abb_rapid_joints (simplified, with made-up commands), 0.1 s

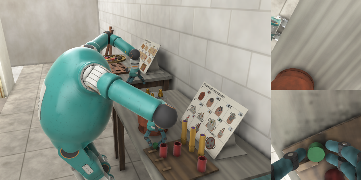R joints 63 68 -73 130 61 -77 96, 326 -212 40, 0 0 -100, 96 -28 0, 31, tips 0 -24 145, 12 23 146, -12 23 146. L joints 97 84 -84 133 -91 76 101, 363 245 190, 0 2 -100, 87 50 1, 126, tips 0 95 132, 12 -93 134, -12 -93 134. Torso joints 443. Base. Camera -86 -1190 769, 28 89 -37, 95 -30 -2
T_ROB_R: MoveAbsJ [63.4,67.6,-73.3,129.6,61.1,-76.8,95.6], v10, fine, tool0;
T_ROB_R: g_MoveTo 30.5;
T_ROB_R: Set_thumb [0.0,-24.2,145.0];
T_ROB_R: Set_index [11.5,23.5,146.3];
T_ROB_R: Set_middle [-11.5,23.3,146.2];
T_ROB_L: MoveAbsJ [96.9,83.7,-84.3,133.0,-90.5,75.7,101.0], v10, fine, tool0;
T_ROB_L: g_MoveTo 126.1;
T_ROB_L: Set_thumb [0.0,94.5,132.0];
T_ROB_L: Set_index [11.5,-92.7,134.2];
T_ROB_L: Set_middle [-11.5,-92.6,134.2];
Set_torso [443.0];
Set_base [0.0,0.0,0.0];

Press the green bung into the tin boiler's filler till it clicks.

T_ROB_R: MoveAbsJ [63.4,67.7,-73.3,129.6,61.0,-76.7,95.6], v10, fine, tool0;
T_ROB_R: g_MoveTo 24.6;
T_ROB_R: Set_thumb [0.0,-20.7,145.0];
T_ROB_R: Set_index [11.5,20.0,146.3];
T_ROB_R: Set_middle [-11.5,19.8,146.2];
T_ROB_L: Set_thumb [0.0,95.2,131.4];
T_ROB_L: Set_index [11.5,-93.5,134.1];
T_ROB_L: Set_middle [-11.5,-93.6,134.0];
Set_base [0.0,-0.2,0.0];
